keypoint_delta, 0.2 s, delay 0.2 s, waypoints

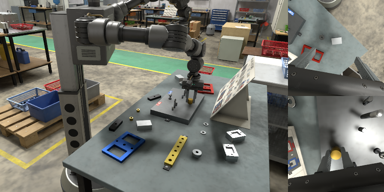R 275 519 1031, 0 100 0, -97 0 23, 27. L 270 298 1472, 0 100 0, 0 0 100, 110. Base. Camera 1422, 1 44 90, 100 -3 0

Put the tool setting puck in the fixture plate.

R501508500509500498488499502 L500500500 B500500501
